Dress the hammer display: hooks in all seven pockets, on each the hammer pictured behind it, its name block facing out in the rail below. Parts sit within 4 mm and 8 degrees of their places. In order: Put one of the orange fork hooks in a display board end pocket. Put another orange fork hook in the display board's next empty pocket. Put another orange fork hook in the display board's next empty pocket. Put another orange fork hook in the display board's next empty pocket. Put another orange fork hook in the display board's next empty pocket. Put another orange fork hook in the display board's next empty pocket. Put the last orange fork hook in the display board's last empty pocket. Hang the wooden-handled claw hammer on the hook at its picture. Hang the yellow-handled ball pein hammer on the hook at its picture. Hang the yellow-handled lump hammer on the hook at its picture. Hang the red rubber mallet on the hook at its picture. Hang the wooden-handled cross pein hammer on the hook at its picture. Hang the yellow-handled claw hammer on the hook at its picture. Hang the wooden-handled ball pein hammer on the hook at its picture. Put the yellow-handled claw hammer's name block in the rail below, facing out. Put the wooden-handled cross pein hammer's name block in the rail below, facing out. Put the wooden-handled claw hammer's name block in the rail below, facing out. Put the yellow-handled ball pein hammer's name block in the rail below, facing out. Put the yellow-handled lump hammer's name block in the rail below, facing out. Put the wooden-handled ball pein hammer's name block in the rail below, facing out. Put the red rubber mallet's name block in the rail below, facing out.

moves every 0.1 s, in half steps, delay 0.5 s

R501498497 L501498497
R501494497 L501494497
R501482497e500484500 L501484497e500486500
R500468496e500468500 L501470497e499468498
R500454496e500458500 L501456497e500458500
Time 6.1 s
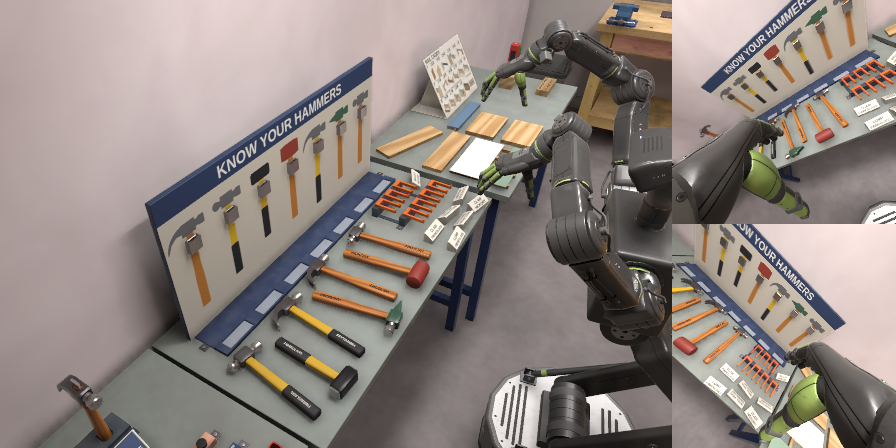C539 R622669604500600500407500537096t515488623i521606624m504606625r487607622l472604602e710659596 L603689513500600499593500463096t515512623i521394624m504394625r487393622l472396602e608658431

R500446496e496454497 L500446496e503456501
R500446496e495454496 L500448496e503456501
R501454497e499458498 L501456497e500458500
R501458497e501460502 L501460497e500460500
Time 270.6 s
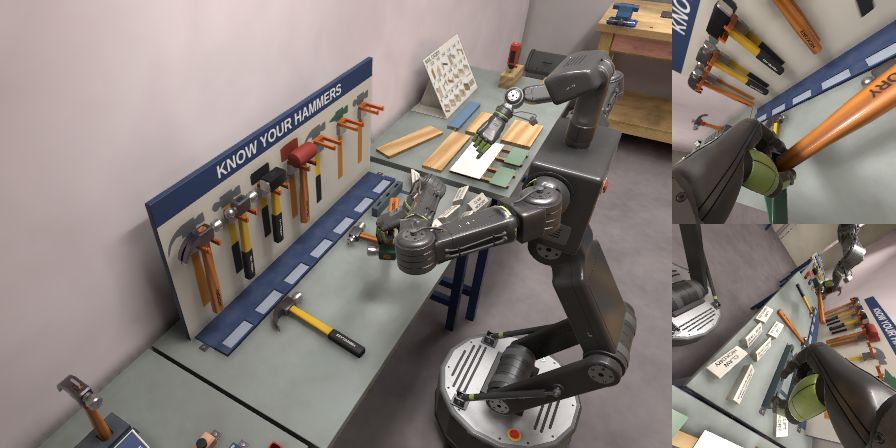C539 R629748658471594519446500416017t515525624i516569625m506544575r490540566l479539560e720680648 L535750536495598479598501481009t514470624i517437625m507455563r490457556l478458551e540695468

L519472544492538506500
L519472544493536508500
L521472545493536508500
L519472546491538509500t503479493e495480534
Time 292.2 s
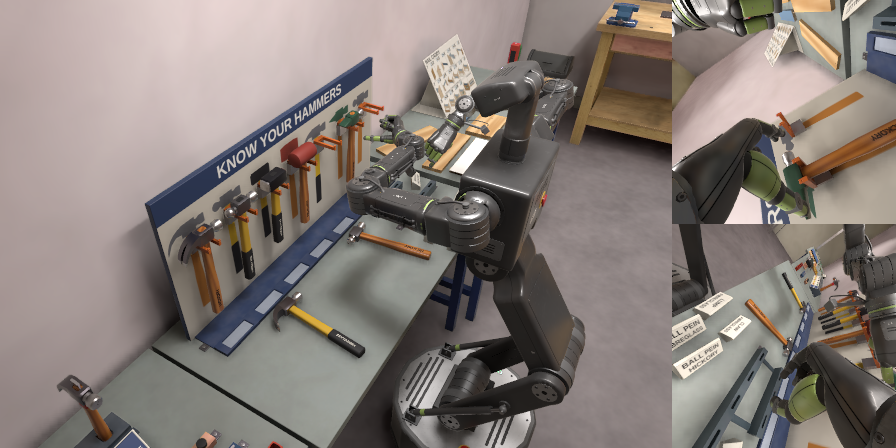C539 R583748644471594519446500416017t515525624i516569625m506544575r490540566l479539560e675681633 L530714639418518554446502416087t515505624i524402627m506402625r490459566l479461560e514703529

L465526385468502451500t500490500i500512500m500511500
L462526384468502451500t500498500i500506500m500505500
L458530384470502455500t500498500i500505500m500503500
L456532385471502457500i500501500m500502500
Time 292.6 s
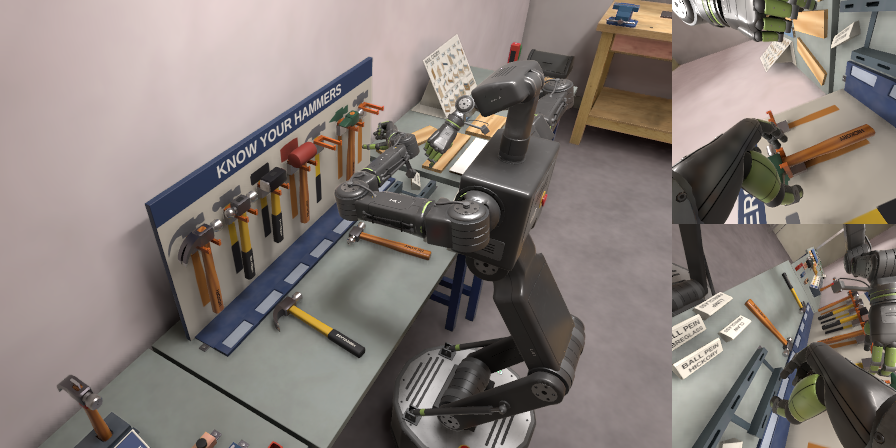C539 R583748644471594519446500416017t515525624i516569625m506544575r490540566l479539560e675681633 L526719624426546550445502416056t515488625i524415625m506417625r490459566l479461560e504699518

L453534387473502460500t500494499i500504499m500504499r500500498l500500498
L449538389474502464500t500498500i500502500m500501500r500501500l501500500
L447540390478502466500t500495499i500504499m500503499r500500499l500500499
L443542390479504468500t500502500i500500501m500499500r500500501l500500501e506508407
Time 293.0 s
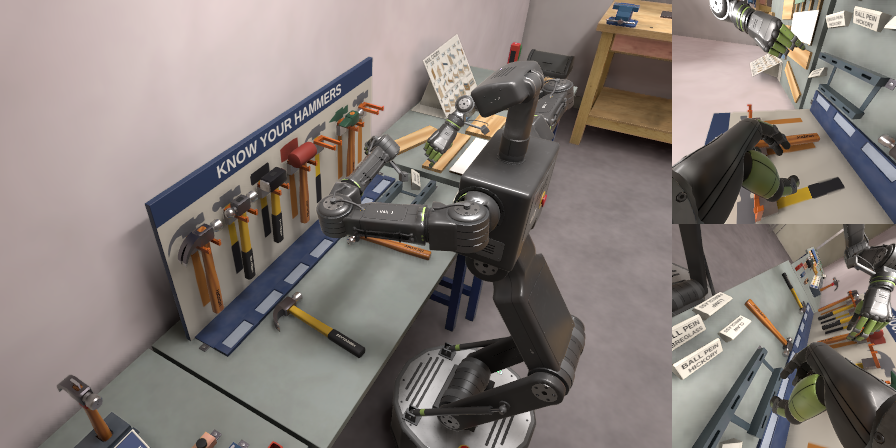C539 R583748644471594519446500416017t515525624i516569625m506544575r490540566l479539560e675681633 L518726599448578536444501417039t515480625i524425626m506427625r490459566l479461560e494697495

L441546391481504472500t500502500
L438546394483502475500
L437548395484502479500
L436550398486504482500i500500499
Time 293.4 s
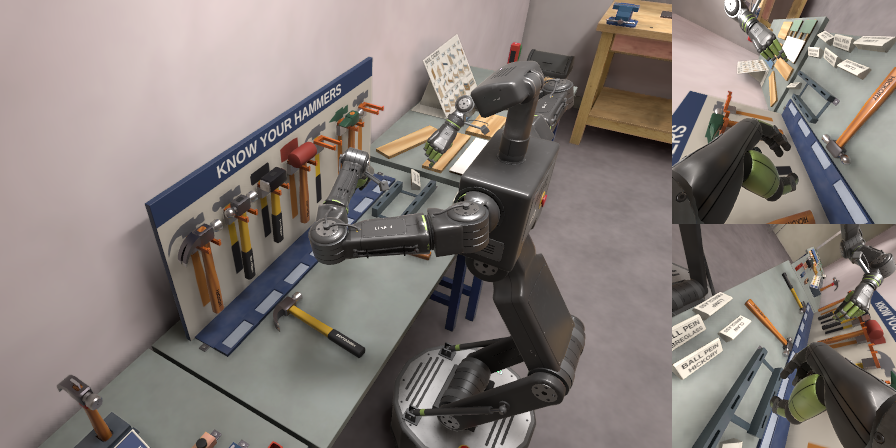C539 R583748644471594519446500416017t515525624i516569625m506544575r490540566l479539560e675681633 L509735574473594521443502418032t515477624i524429625m506430625r490460565l479461559e492699473

L435552401488504486500
L433554402490504489500e513504464
L430556404494504492500
L430558408495504494500
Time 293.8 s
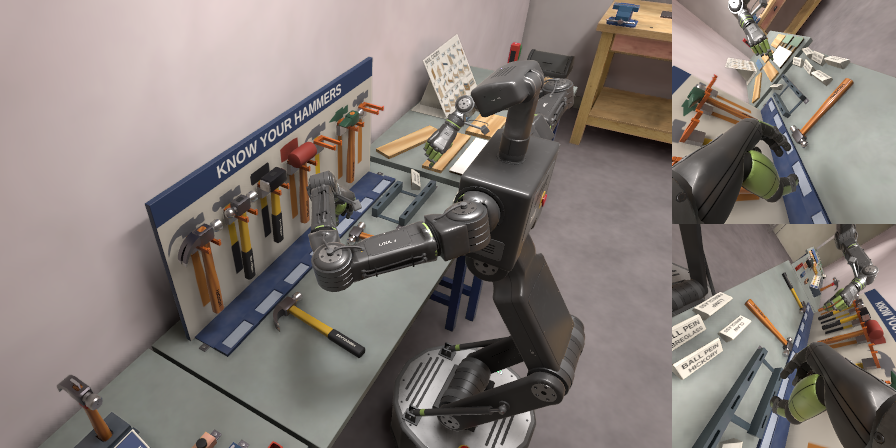C539 R583748644471594519446500416017t515525624i516569625m506544575r490540566l479539560e675681633 L497745551492599509442502419034t515478624i524428626m506429625r490460566l478461560e495702455

L430562413
L431566419500504500500
L440570432502504504500
L455568449
